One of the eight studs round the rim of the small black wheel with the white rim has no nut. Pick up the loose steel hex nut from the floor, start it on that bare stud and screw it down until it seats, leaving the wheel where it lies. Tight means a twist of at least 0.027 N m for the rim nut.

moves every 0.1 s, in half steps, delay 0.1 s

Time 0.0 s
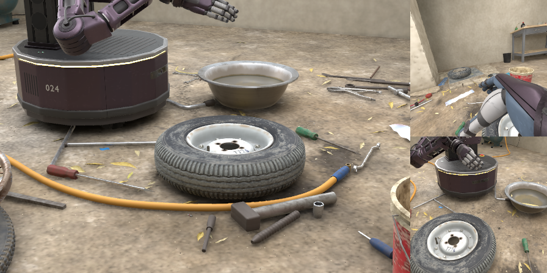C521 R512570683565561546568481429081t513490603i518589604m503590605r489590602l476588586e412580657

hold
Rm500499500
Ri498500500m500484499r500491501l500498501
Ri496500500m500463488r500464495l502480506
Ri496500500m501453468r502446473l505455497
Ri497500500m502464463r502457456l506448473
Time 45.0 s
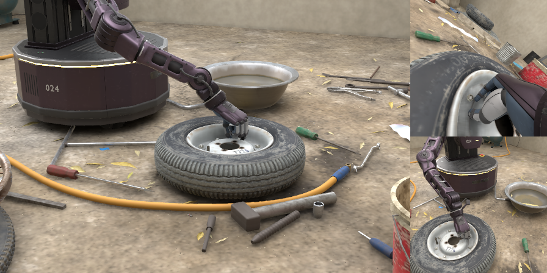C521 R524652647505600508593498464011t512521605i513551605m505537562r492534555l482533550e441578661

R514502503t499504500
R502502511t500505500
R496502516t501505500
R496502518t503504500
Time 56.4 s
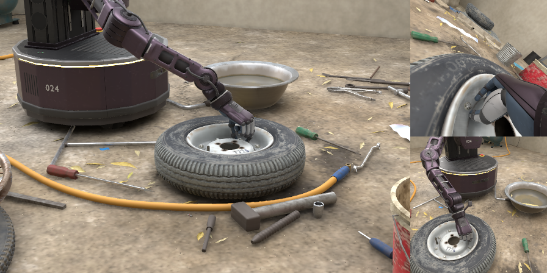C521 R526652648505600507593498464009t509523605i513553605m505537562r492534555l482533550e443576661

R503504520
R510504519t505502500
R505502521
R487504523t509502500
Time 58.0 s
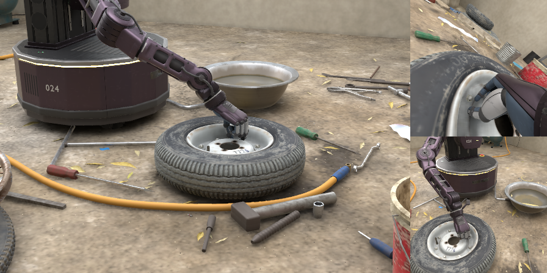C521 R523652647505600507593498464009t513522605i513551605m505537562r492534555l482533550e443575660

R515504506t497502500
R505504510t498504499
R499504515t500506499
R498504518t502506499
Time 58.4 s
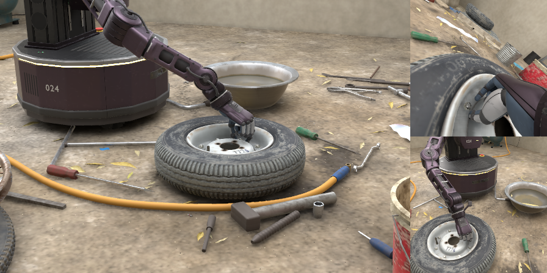C521 R526652648505600507593498464011t508521605i513553605m505537562r492534555l482533550e444575661

R503504520t504505499
R508502520t504503500
R503502520t505502500
R488502521t507503501
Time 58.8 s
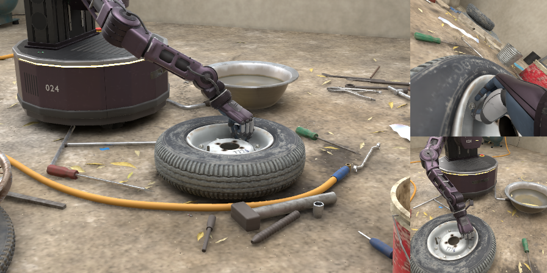C521 R526652650505600507593498464008t507524604i513553605m505537562r492534555l482533550e443576660

R479502516t509503500
R485502501
R496502492t504499501
hold
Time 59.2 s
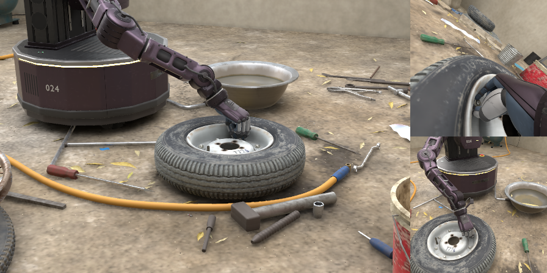C521 R523652652506600507593497465006t515528604i513555605m505537562r492534555l482533550e440576659

Rt500499501
Ri499498500
Rt497498500i499497500
R496502499
R493502495t496498500
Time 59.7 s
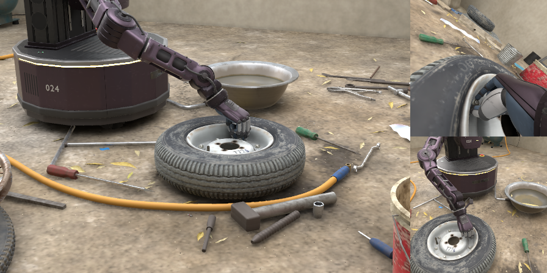C521 R523652652506600507593497464007t516527604i512555606m505537562r492534555l482533550e440576659

R491504495t496498500i500496499
R492504493t497498500
R492504493t497498500i500494498
R492504493i501493498
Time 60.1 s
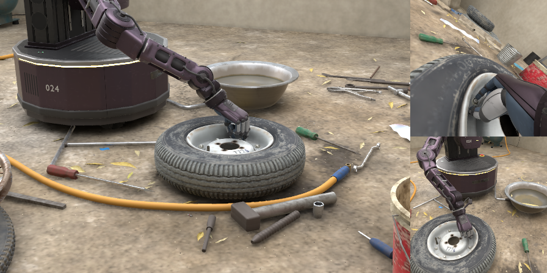C521 R522652650506600507593497464008t513526604i512556606m505537562r492534555l482533550e440576658

R492502497i501493498
R492502497t498497501
R494502500t498497501i501493498
R493502502
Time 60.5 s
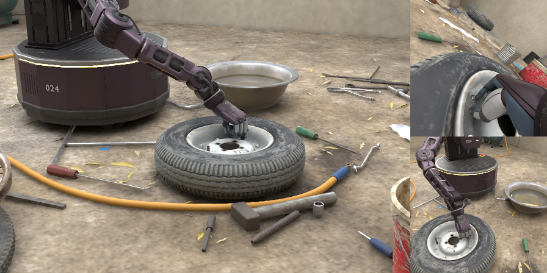C521 R521652649506600507593497464007t513526604i512555605m505537562r492534555l482533550e439576658

R494504500
R500504494t498496501
R509504488
R523504485i500500501
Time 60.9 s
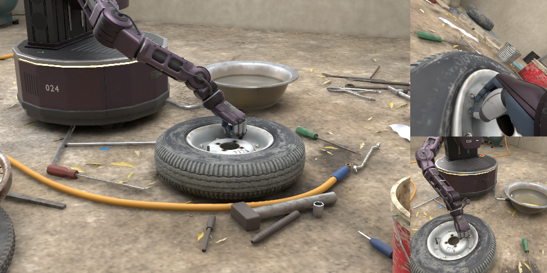C521 R521652648506600507593497464007t513523605i514549604m505537562r492534555l482533550e439575658

R529504490i499504502e539496521
R526504499t498502499i499505501
R516506504t498506499
R506506507t499508498i500502500
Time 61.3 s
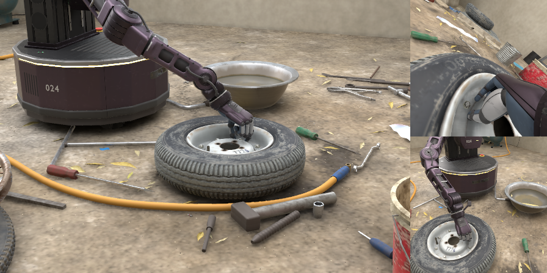C521 R526652647505600507593498464014t511518605i513553605m505537562r492534555l482533550e445575661

R502504507t501508498
R499504508t502508498
R499504508t502507499
R499502508
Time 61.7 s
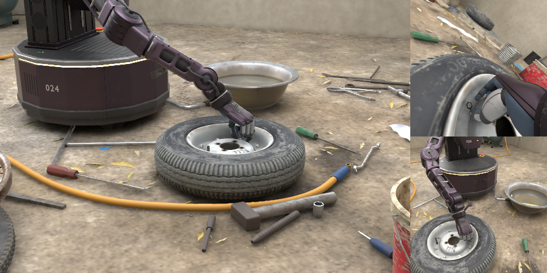C521 R526652648505600507593498464008t510525604i513554605m505537562r492534555l482533550e445575661

R501502509t503504500
R502502511
R504502512t505502500
R504502512
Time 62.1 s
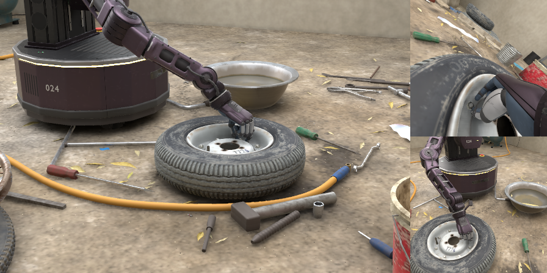C521 R526652649505600507593498464005t508527603i513554605m505537562r492534555l482533550e444575660

R505502515t507501501
R507502515t509500501
R509502516t510499501
R511504517t512499501
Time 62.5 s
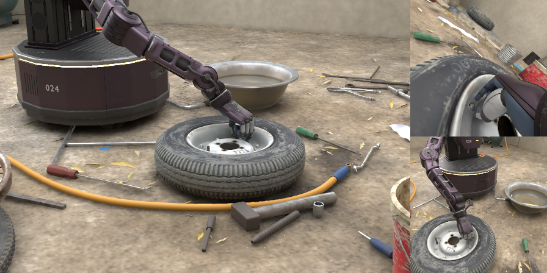C521 R526652649505600506593498464005t507527604i513554605m505537562r492534555l482533550e444575660

R503504520t513499501
R484504526t515499501
R476504525t517499501
R482504508
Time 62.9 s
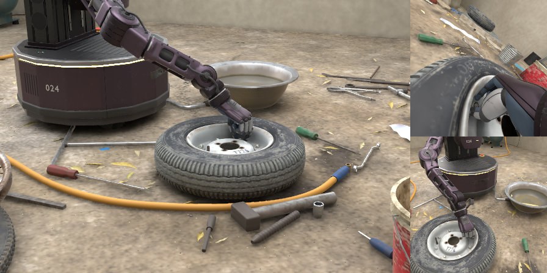C521 R524652652505600507593497464005t516528604i513555605m505537562r492534555l482533550e441575659

R496502500
R497502497t506495501i500497500
R497502497t504494501
Rt502494501i500496500
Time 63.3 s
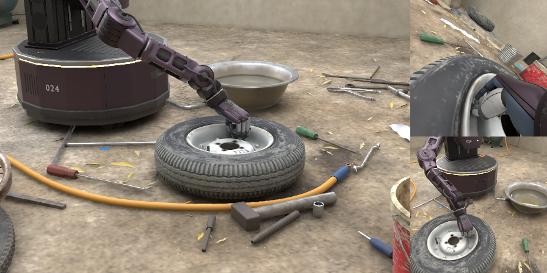C521 R523652652506600507593497464006t519528604i513556606m505537562r492534555l482533550e440575658

Rt500494501i500495499
Rt498494501
Rt497495500i499494498
Rt496495500
R495504496t496495500
R494502493t496496501i500493498
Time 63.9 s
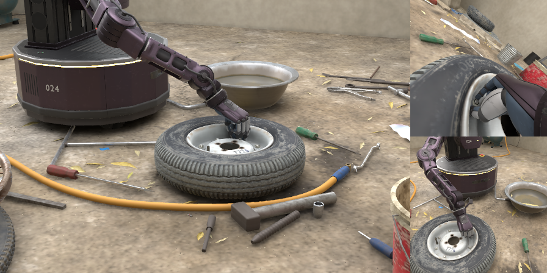C521 R523652652506600507593497464010t516524604i512556606m505537562r492534555l482533550e440575658

R492502493t496497501
R492502493t496498501i501492498
Rt496499501
R495504496t496500500i501490497
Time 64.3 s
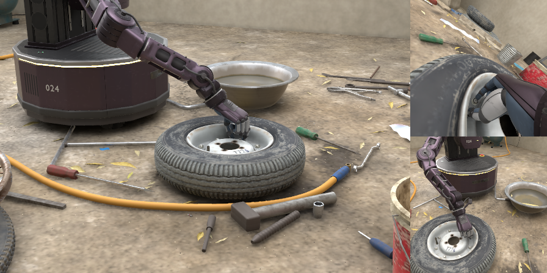C521 R522652650506600507593497464012t514522605i512557606m505537562r492534555l482533550e440575658

hold
Rt497501500i501491498
R497504503t497501500
R495504502
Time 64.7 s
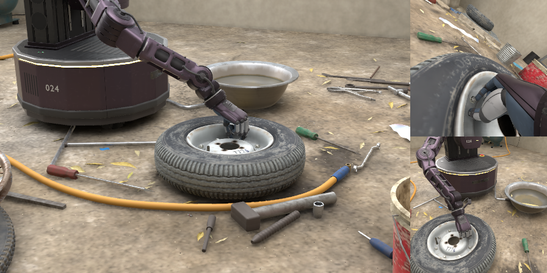C521 R522652650506600507593497464009t512523605i513554605m505537562r492534555l482533550e440575658

R493504502t498501499
R494504500
R494504500
R493504502t499500500i501491498
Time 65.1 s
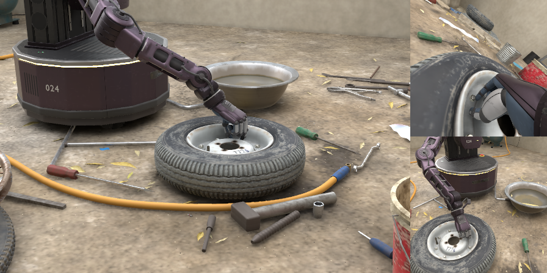C521 R521652649506600507593497464007t512525604i513554605m505537562r492534555l482533550e439575657

R494502500
R499502497
R504502495t499498501i500499500
R508502496t499498501i499504501
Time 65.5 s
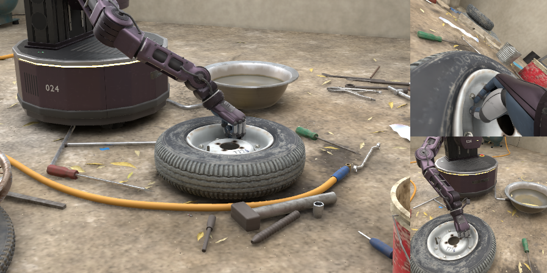C521 R521652649506600507593497464003t512525604i514546604m505537562r492534555l482533550e439575657

R507502498i499507502
R506504502i499506501
Ri499505501
Ri500502500
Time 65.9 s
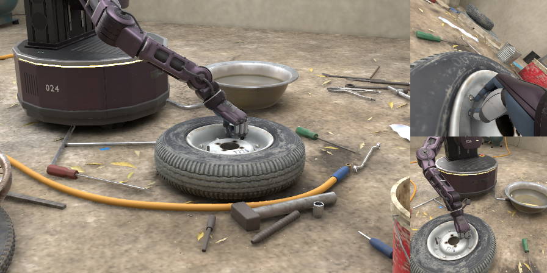C521 R522652648505600507593498464009t512523605i513553605m505537562r492534555l482533550e440575658

hold
Rt500503499
hold
R505504504500500500500t500504499
R512502509501500503500
R516502514t500504499
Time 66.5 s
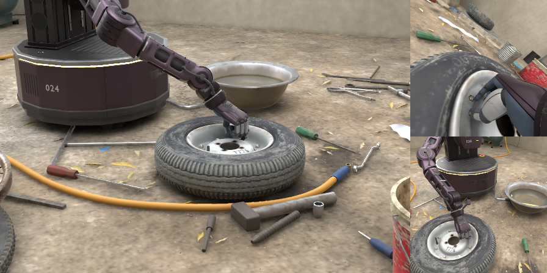C521 R523652649504600508593499464008t511524604i513553605m505537562r492534555l482533550e441575658

R514500520501500503500t501503500
R505500521501500503500
R497502514t501500500
R490502505t501498500
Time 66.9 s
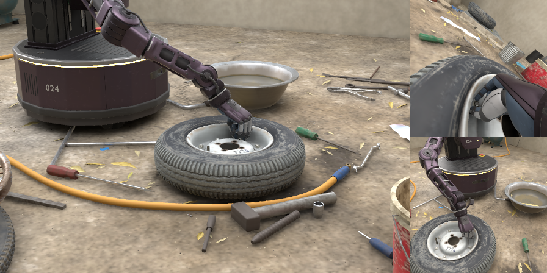C521 R524652652503600508593500464005t512527604i513554605m505537562r492534555l482533550e443575659

R489502500
R490502498499500502500i499499500
R492504497i499497500
R493504495
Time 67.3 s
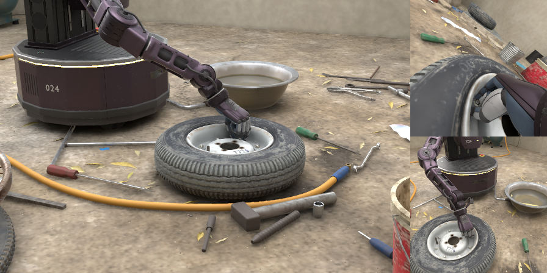C521 R523652652503600508593500464009t513525604i512557606m505537562r492534555l482533550e442575659

R494504493i500495499
R492504493
R493504491i500494498
Ri500493498
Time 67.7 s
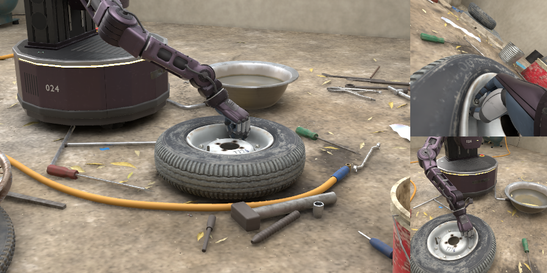C521 R523652652503600509593500464009t513525604i512558606m505537562r492534555l482533550e441575658

Ri500492498
Ri501491498
hold
Ri501490498
R493504495i501489498
hold
R492504493i501488497
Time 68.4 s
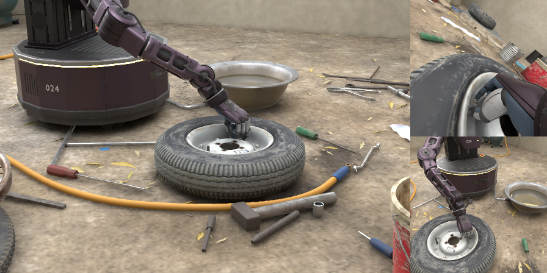C521 R523652651503600509594500465009t513525604i513557606m505537562r492534555l482533550e441575658

R490504492
R488504491i501487497
R488504493
R492504497i501489497
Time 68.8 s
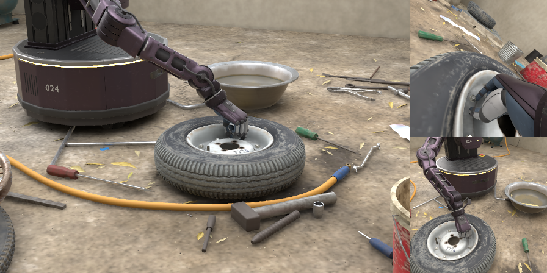C521 R521652649503600508593500464007t513525604i513553605m505537562r492534555l482533550e440574658

R495502496e501496498
R502500494i500498499e508494501
R508500496i499506502e511496504
R509500499t499499501i499508503
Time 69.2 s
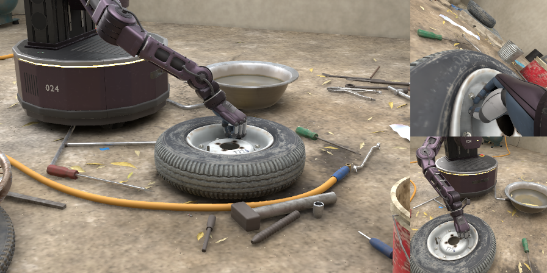C521 R521652648502600508593501464004t513524604i514546603m505537562r492534555l482533550e441573658

Ri499507502
Ri499506501
Rt500502500
Ri499504500
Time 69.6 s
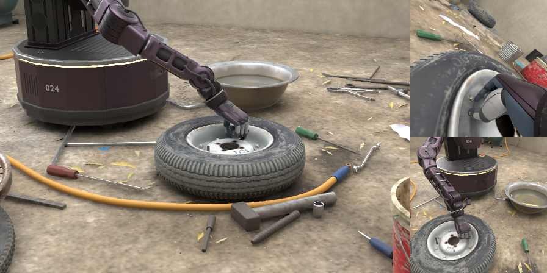C521 R522652648502600508593501464009t512523605i513553605m505537562r492534555l482533550e442573658

Rt500503499
hold
R502492501t500503499
R501474503
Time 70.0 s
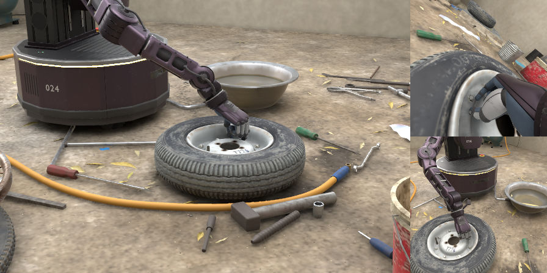C521 R522652649502600508593501464007t512526604i513555605m505537562r492534555l482533550e442573658

R501448503t501500500
R500428504497500497500t500499500i500499500
R497418508495502492500t500487500i500510500
R491416514492504486500t500476500i500522500
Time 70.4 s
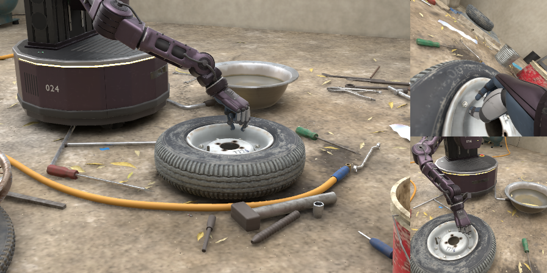C521 R522639649505600506593498464011t512523604i513556605m505537562r492534555l482533550e437567653

R486414520489504483500t500467499i499532498
R479418528488506481500t500474498i500525498
R472422535486506480500t500485498
R466428539486506480500e453486483
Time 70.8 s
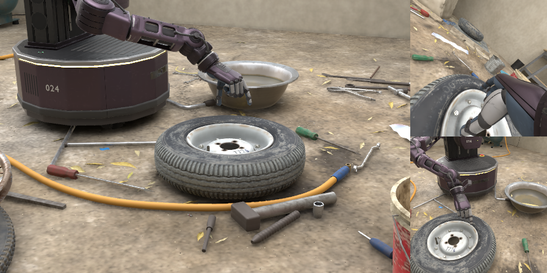C521 R518622654518598497590483461059t512491603i512589604m505537562r492534555l482533550e426564648

R466428541486504480500e461484485
R466434541488504481500e466488489
R470442536488504481500
R474454529486506480500
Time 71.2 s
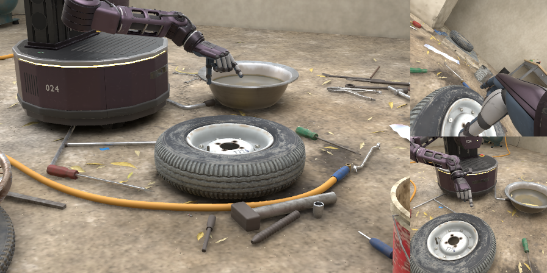C521 R512608662532594487585466460061t512489603i512589604m505537562r492534555l482533550e419562645

R484470520488504485500
R492486510495502492500
hold
hold
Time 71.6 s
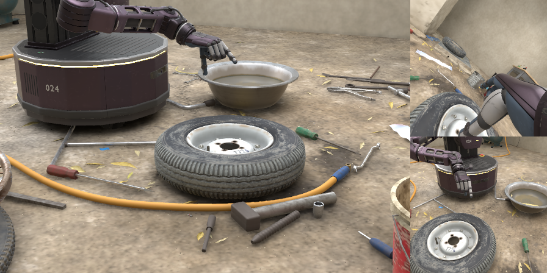C521 R510604664538590482581457460061t512489603i512589604m505537562r492534555l482533550e417562645

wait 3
R501500503
R503500503
hold
hold
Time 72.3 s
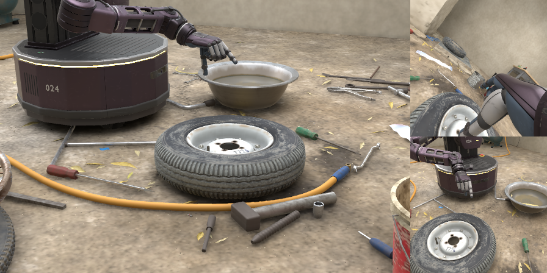C521 R510604664538591482581458460061t512489603i512589604m505537562r492534555l482533550e418563645

hold
hold
hold
hold
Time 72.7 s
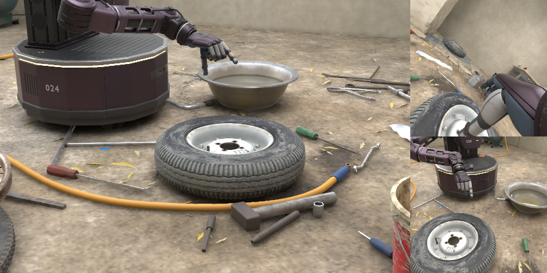C521 R510604664538591482581458460061t512489603i512589604m505537562r492534555l482533550e418563645

hold
hold
hold
hold
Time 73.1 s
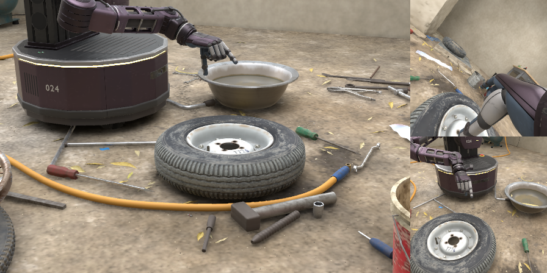C521 R510604664538591482581458460061t512489603i512589604m505537562r492534555l482533550e418563645

done
